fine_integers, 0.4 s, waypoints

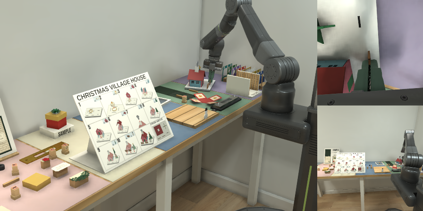R 604 -314 895, 9 3 -100, -92 -37 -10, 2. Base. Camera -585 1719 1580, 58 -74 -34, -79 -62 2
60380,-31378,89472,-25391,17147,-886,177,0,0,0

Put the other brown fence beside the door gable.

60758,-31221,88641,-26043,17563,-97,0,-8,8,-4
